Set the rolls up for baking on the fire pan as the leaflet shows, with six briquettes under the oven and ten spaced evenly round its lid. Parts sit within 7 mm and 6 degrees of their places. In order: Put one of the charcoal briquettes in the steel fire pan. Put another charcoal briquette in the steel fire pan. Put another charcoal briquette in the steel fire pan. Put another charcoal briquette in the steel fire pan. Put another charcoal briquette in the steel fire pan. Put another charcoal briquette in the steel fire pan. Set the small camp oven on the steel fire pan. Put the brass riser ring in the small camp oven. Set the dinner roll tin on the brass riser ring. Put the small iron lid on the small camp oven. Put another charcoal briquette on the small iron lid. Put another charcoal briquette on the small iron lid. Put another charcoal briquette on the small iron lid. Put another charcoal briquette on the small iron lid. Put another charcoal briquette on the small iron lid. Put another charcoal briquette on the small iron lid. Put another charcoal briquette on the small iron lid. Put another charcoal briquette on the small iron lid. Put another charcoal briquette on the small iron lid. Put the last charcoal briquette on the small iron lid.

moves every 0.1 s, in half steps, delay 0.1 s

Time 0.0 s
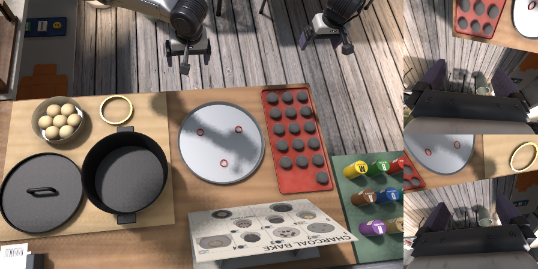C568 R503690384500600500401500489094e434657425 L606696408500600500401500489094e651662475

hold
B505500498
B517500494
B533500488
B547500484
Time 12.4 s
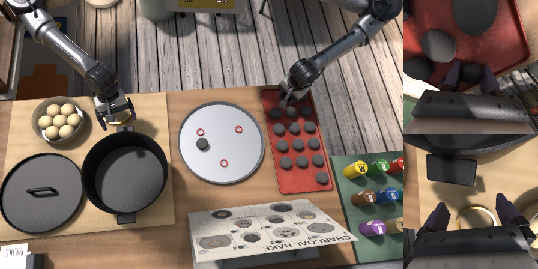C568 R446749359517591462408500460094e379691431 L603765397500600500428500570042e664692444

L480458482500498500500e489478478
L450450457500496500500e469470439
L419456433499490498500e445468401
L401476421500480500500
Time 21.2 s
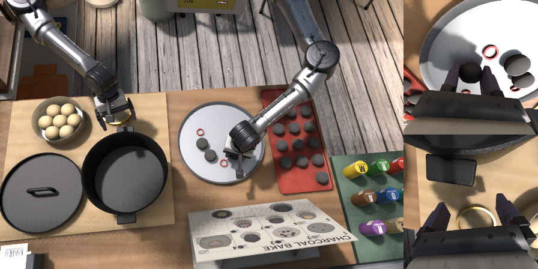C568 R446749359517591462408500460094e379691431 L548763336500600500403500524042e605694390

L502508499
L502502499
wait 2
L504498505
L506494509
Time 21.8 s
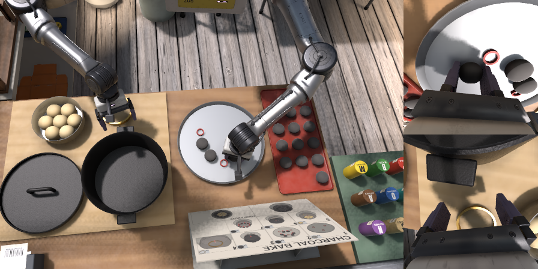C568 R446749359517591462408500460094e379691431 L548765335500600500403500524042e604695390

L505498507
L501504504
L501506502
hold
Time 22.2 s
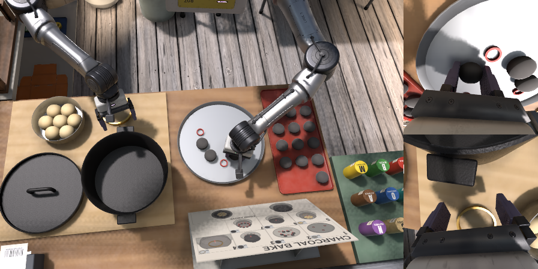C568 R446749359517591462408500460094e379691431 L548765337500600500403500524042e605695390

hold
L501502502500500500512
hold
hold
hold
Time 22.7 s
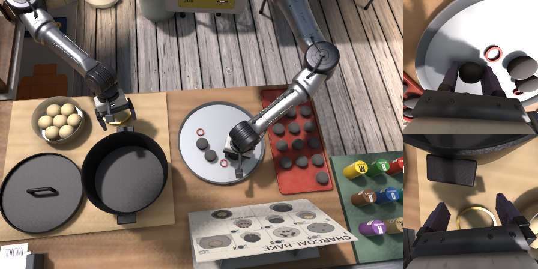C568 R446749359517591462408500460094e379691431 L549765337500600500403500524052e606695391

hold
hold
L500490500
L500474500
L514452514500502500500
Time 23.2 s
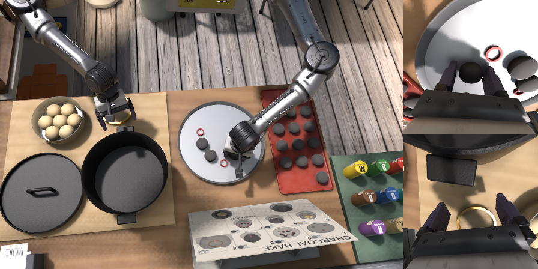C568 R446749359517591462408500460094e379691431 L548765337500600500403500524054e606695391

L540434540502506499500
L567438566500514500500
L586460586500526500500e608464554
L595484597502536499500e613474567
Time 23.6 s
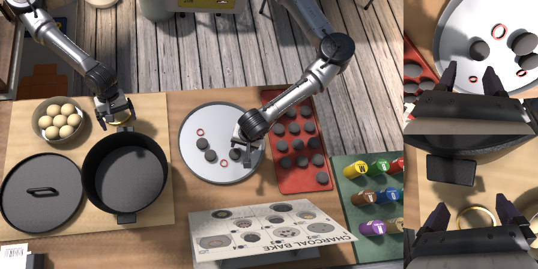C568 R446749359517591462408500460094e379691431 L556753344500600499404500529054e617688395

L598498603502540499500
L593506598502540499500
L586510590502540499500
L574512576502536499500
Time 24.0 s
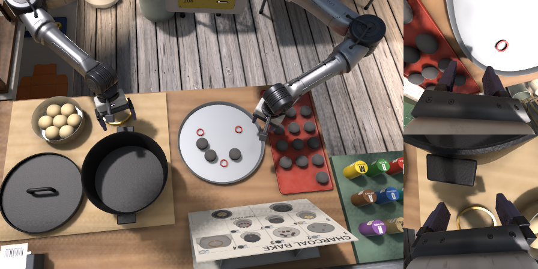C568 R446749359517591462409500460094e379691431 L575751365500600499415500553054e640685411

L559516560502526499500
L540518540502516499500
L522520521
L507516508
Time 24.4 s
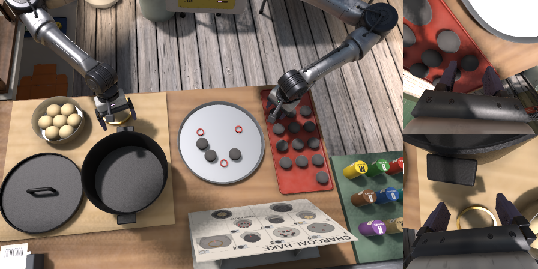C568 R446749359517591462408500460094e379691431 L588754378500600500428500569054e652687424

L501508504
L501502502
hold
hold
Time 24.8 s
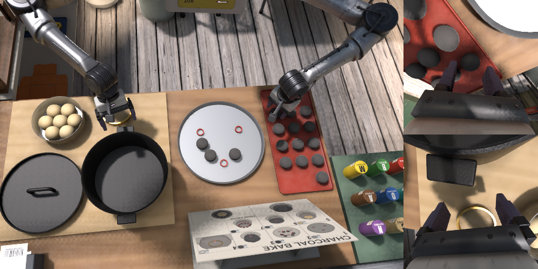C568 R446749359517591462408500460094e379691431 L589756379500600500428500569054e653688425

L499520498e499502496
L499540498e494512491
L500546500e494514491
L500536500
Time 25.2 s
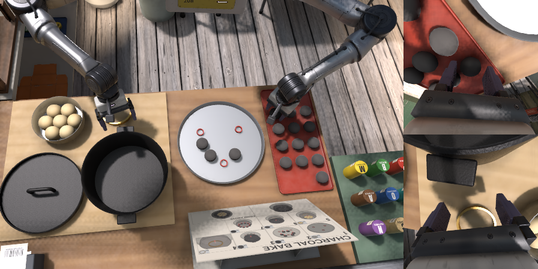C568 R446749359517591462408500460094e379691431 L589762379501600500428500569054e653689424

L500520500
hold
hold
L498502501498500501460
L498502501498500501460
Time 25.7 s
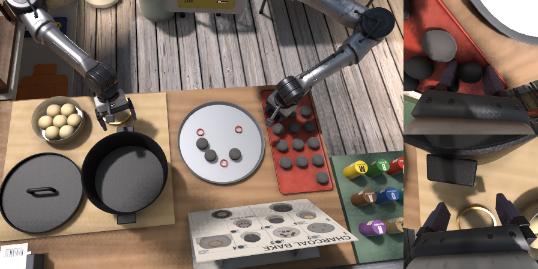C568 R446749359517591462408500460094e379691431 L589765379500600500428500569054e652691423

L498502501500500500460
hold
hold
L502502499500500500460
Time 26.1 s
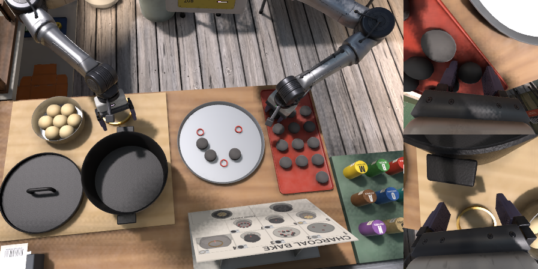C568 R446749359517591462408500460094e379691431 L589765379500600500428500570047e652691423

L503502497500500500490
L502502499499498498490
L498494501499500498490
L497480499500500500500
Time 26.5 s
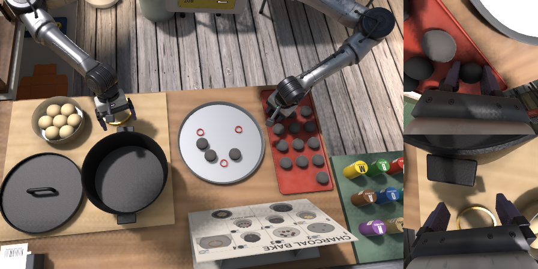C568 R446749359517591462408500460094e379691431 L589765379500600500428500569042e652691423

L483466485
L457458463
L431466442500498500500
L413480427500494500500
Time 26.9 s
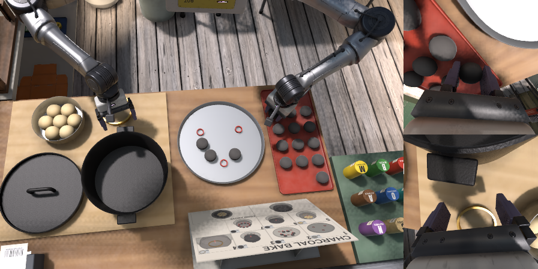C568 R446749359517591462408500460094e379691431 L585759376500600500428500569042e649689420

L409494424500492500500e410494420
L410500426500490500500
L418508432498492501500
L429516442498494501500
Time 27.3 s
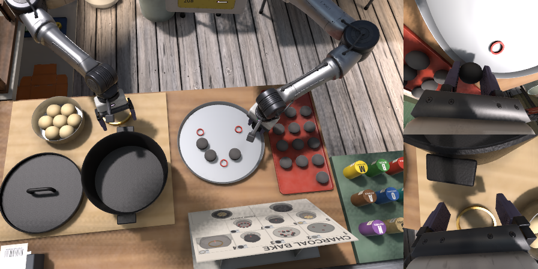C568 R446749359517591462408500460094e379691431 L567757360500600501424500565042e632687404

L446526457498496501500
L465534471
L483534485
L495526493
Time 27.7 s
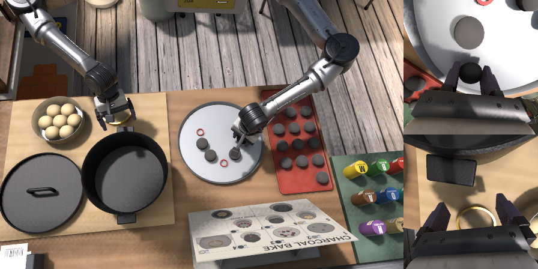C568 R446749359517591462408500460094e379691431 L555762350500600500422500563042e619692396

L499514498
L500506500
hold
hold
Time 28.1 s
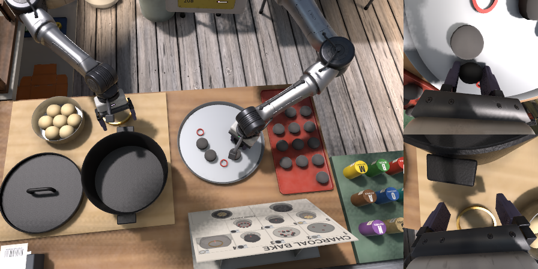C568 R446749359517591462408500460094e379691431 L554765350500600500422500563042e617694395

L501502502500500500512
hold
hold
hold
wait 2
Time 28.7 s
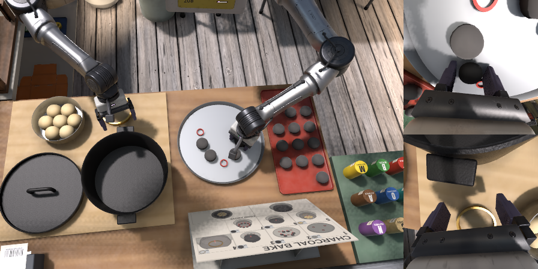C568 R446749359517591462408500460094e379691431 L554766350500600500422500563054e618694395

L502490499
L502474499e504482500
L522460513e524470512
L557454533e558464531
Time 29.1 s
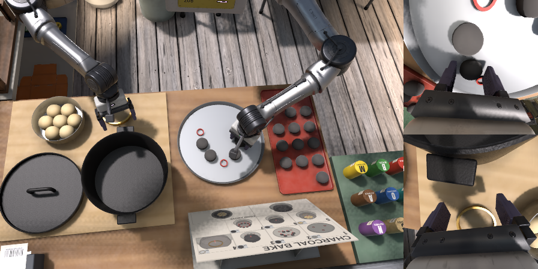C568 R446749359517591462408500460094e379691431 L554762350500600500422500563054e618693395

L591462554500502500500
L609474566500504500500
L615486570502506499500
L617492571502506499500
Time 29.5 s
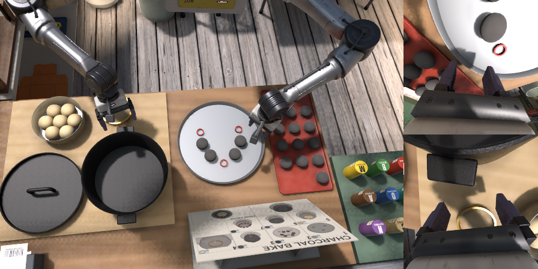C568 R446749359517591462409500460094e379691431 L573755362500600499424500565054e635687406

L611494567502506499500e589498593
L603494562500508500500e577496594
L586498552e559500582
L568506541502504499500
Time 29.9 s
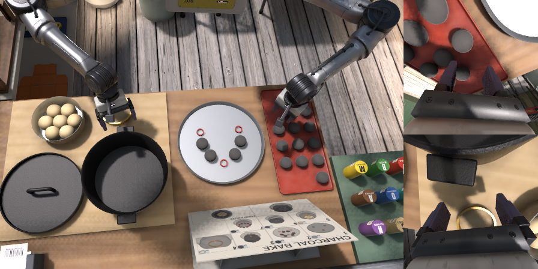C568 R446749359517591462408500460094e379691431 L596754375499600499427500568054e654686425

L546510529
L526516516
L511514506
hold
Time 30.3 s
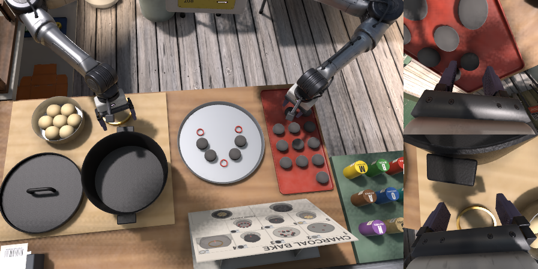C568 R446749359517591462408500460094e379691431 L604756381500600500428500569054e660688436

hold
hold
L500520500
L500540500
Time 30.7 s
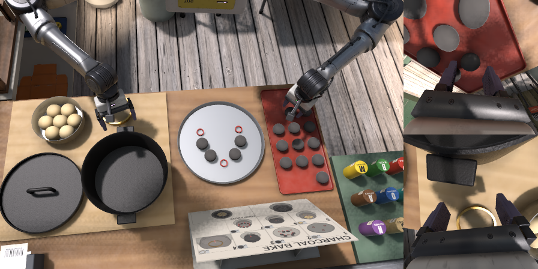C568 R446749359517591462408500460094e379691431 L604757381500600500428500569054e661688436

L498546501
L497536499
L499520498
hold
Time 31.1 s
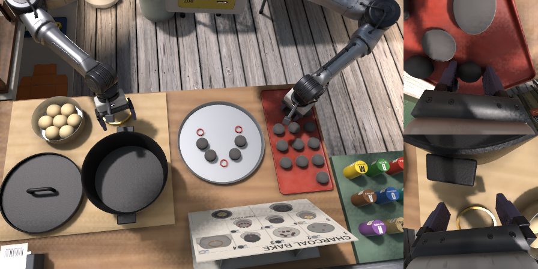C568 R446749359517591462408500460094e379691431 L604765381500600500428500569054e660692434

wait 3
L500500500500500500460
L500500500500500500460
L500500500500500500460
hold
hold
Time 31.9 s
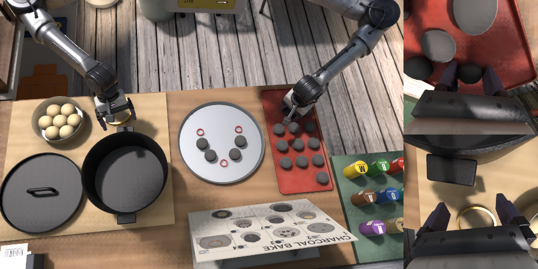C568 R446749359517591462408500460094e379691431 L604766381500600500428500569051e660692434

L500500500500500500460
L500500500500500500490
L500500500500500500490
L500498500500500500490
L498484501
L490468497
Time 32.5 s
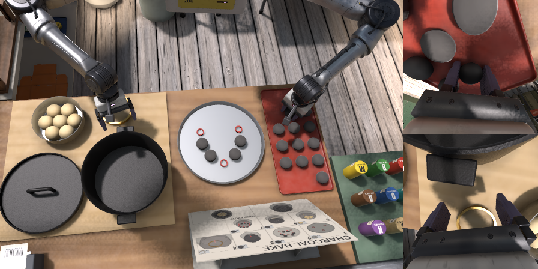C568 R446749359517591462408500460094e379691431 L604766381500600500428500569042e660692434

L458460491e482482473
Re498496501 L420462483e461476440
L390474478500498500500e440480416
L377488474500496500500e426490407
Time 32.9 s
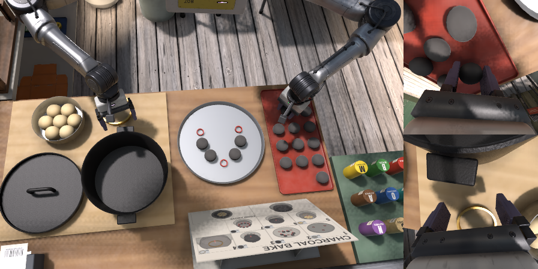C568 R446749359517591462408500460094e379691431 L596758379500600500428500569042e656689429

L371500474500494500500e414500405
L371502474499494503500e409500414
L374502475499494503500
L381504477500494500500
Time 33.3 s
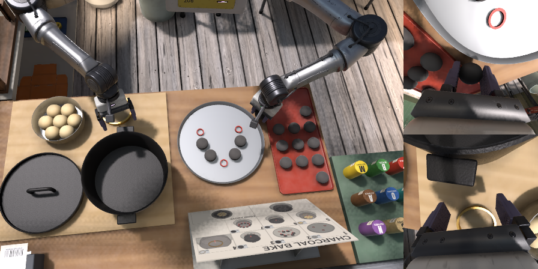C568 R446749359517591462408500460094e379691431 L569757373500600500425500566042e639687409

L395510480500494500500
L411520482
L436528487498498501500
L460534492e459518480
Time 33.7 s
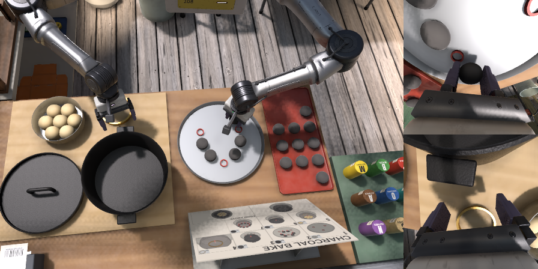C568 R445749359517591462408500460094e379691431 L547759369500600500423500563042e620690396

L483532496e481512490
L495522498
L500512500
hold
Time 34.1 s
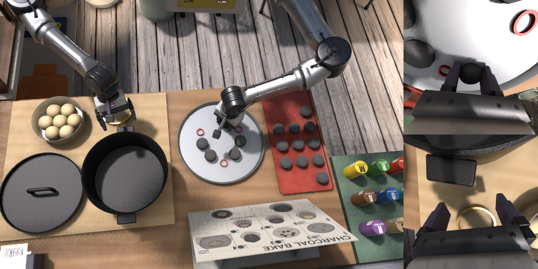C568 R446749359517591462408500460094e379691431 L541766368500600500422500563042e614693394

hold
L500502500500500500512
hold
hold
hold
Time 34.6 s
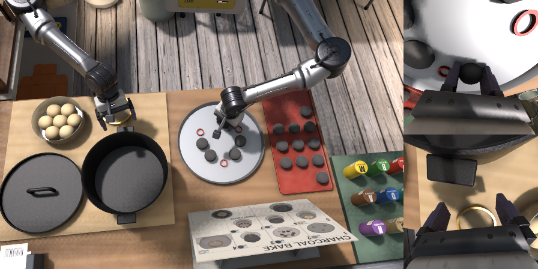C568 R446749359517591462408500460094e379691431 L541766367500600500422500563042e614693394

hold
hold
L502496499
L503482501
L507464501
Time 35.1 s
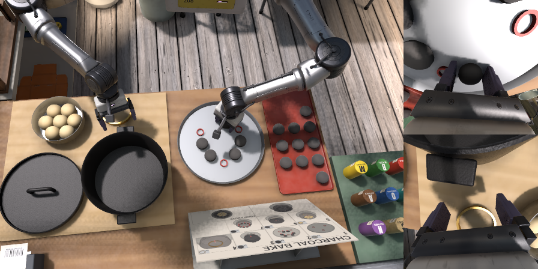C568 R446749359517591462408500460094e379691431 L541766368500600500422500563054e614693394

L527440504
L556428510
L590438515e584458548
L616458520e599472564
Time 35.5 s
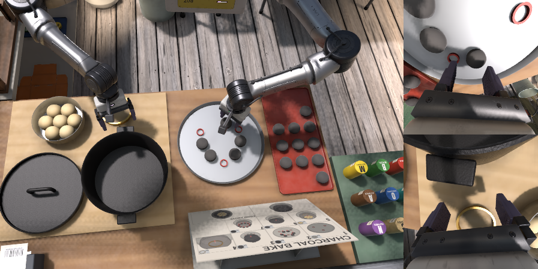C568 R445749359517591462408500460094e379691431 L547754369500600499422500563054e621687397

L628480524e603488575
L631494525e600500583
L630506523e591508586
L628510524e584510591
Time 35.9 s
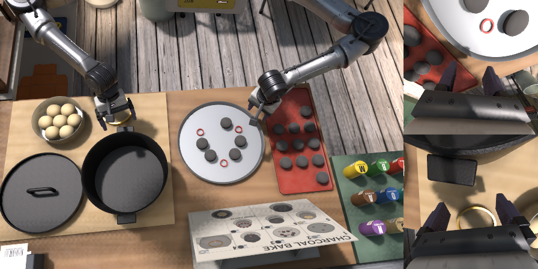C568 R446749359517591462409500460094e379691431 L573749373500600499422500563054e642684412

L628512524
L626512525
L617512522
L600512518
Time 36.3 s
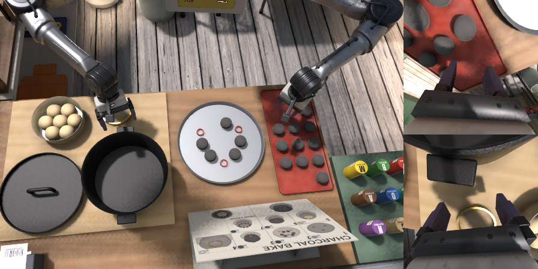C568 R446749359517591462408500460094e379691431 L600751379500600500422500563054e659687433

L579516514
L560518510
L537518507
L518516501
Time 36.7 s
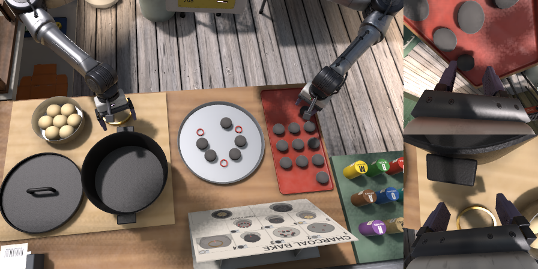C568 R446749359517591462408500460094e379691431 L617754382500600500422500563054e665690446

L504510500
L500504500
hold
hold
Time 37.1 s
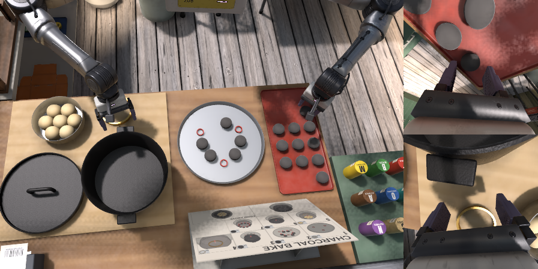C568 R446749359517591462408500460094e379691431 L620756383500600500422500563054e666691447

L500522500
L499540498
Re501500502 L500546500e495504487
L500536500
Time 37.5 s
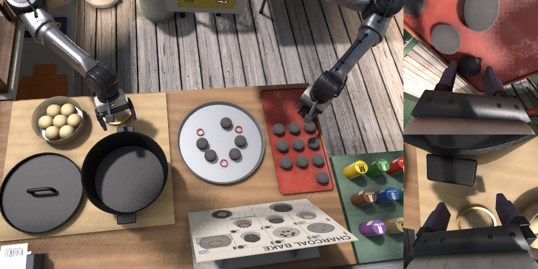C568 R446749359517591462408500460094e379691431 L620762382500600500422500563054e665692446

L500518500
L500506500
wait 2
L498502501501500502460
L498502501501500502460
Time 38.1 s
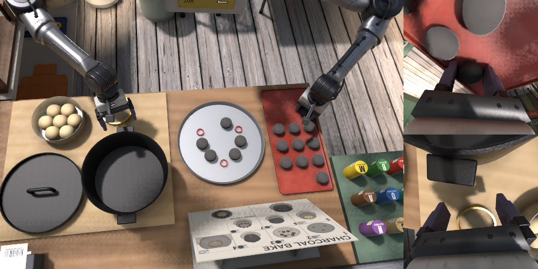C568 R446749359517591462408500460094e379691431 L620765382500600500422500563054e665692445

L500502500500500500460
hold
L498502501501500502460
L496502501501500502490
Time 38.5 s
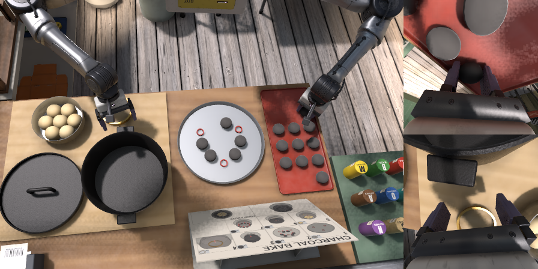C568 R446749359517591462408500460094e379691431 L620765382500600500422501563042e665692445

L496494501500500500490
L494478502500500500490
L474462495
L437454489
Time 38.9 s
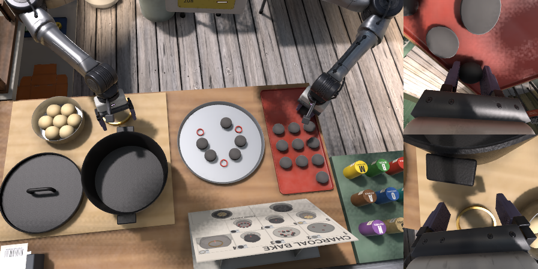C568 R446749359517591462408500460094e379691431 L619762382500600500422500563042e665692445

L400460482502504499500
L377474478500508500500e451480410
L370488477500510500500e439484402
L368494478501512502500e427488400
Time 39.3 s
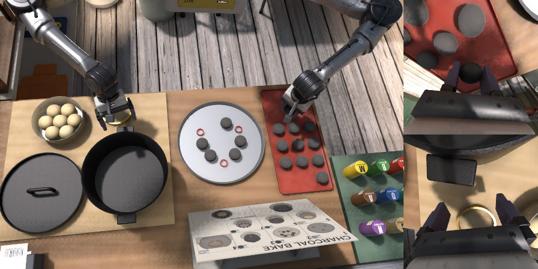C568 R446749359517591462408500460094e379691431 L597755378500600500425501566042e659688433

L369494480501514502500e421492405
L368494478500514500500e414494410
L368496478500512500500e402498412
L369496480500514500500e400496422
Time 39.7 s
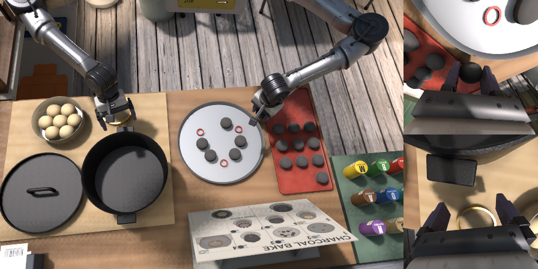C568 R446749359517591462408500460094e379691431 L569754373501600500431500573042e642686412

L371498479499514503500e394498430
L373504478499512503500
L382512481500510500500
L400526482500508500500
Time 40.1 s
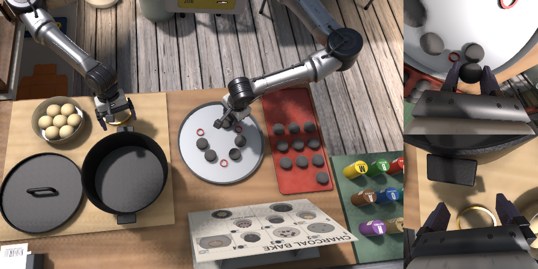C568 R446749359517591462408500460094e379691431 L542754369500600500438500579042e620686396

L426536487498506501500
L454544493
L479542496
L493532499
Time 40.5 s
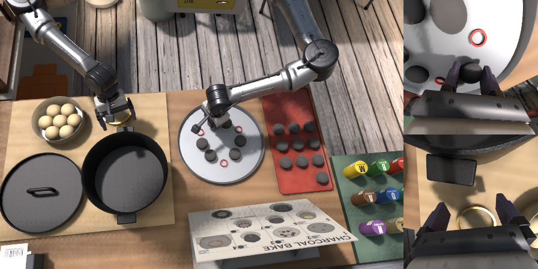C568 R446749359517591462408500460094e379691431 L528762366500600500441500581042e603692390

L499518498
hold
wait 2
R500500500500500500460 L503502501500500500512
R500500500500500500460 Le500494500
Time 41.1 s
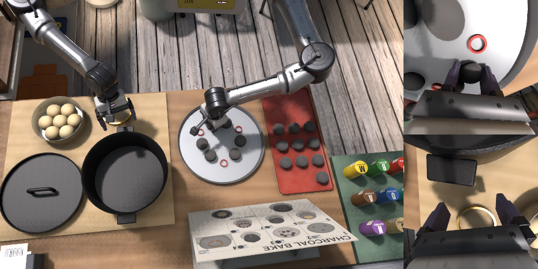C568 R446749359517591462408500460094e379691431 L527765366500600500441500581042e602695389

R500500500500500500460
R500500500500500500460
R501500502500500500460 L500502500
R500500500500500500461
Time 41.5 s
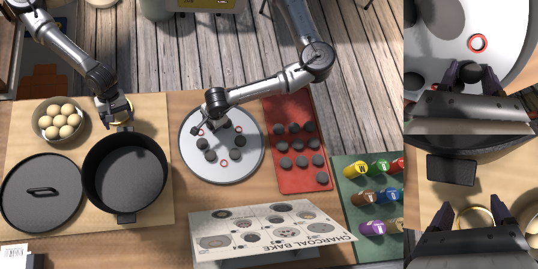C568 R446749359517591462408500460070e379691431 L528766366500600500441500581054e602694389

hold
R500500500 L500500500
hold
hold
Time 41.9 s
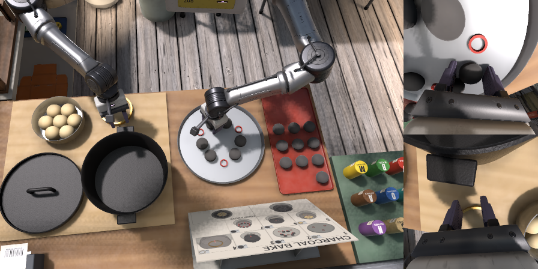C568 R446749359517591462408500460036e379691431 L528766366500600500441500581054e602694389

R500494500500502500500 L500492500
R499482498504504499500 L500478500
R495462493508508499500 L490454487500498500500
R491440484515512500500 L476432467503496501500
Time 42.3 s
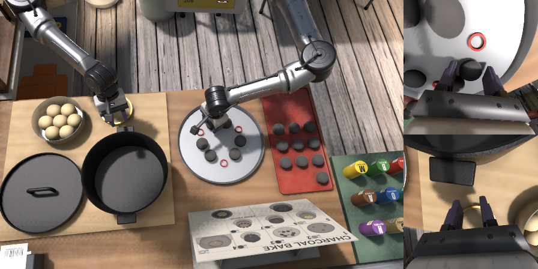C568 R445746359517591463408501462036e379690431 L528763366500600500441500581054e602693390

R487422467520516501500 L458420444503484503500
R480418445523518499500 L445420427503468503500
R472426431525520497500 L439424419504454505500e423468490
R469438424525520497500e542468449 L437428418507446508500
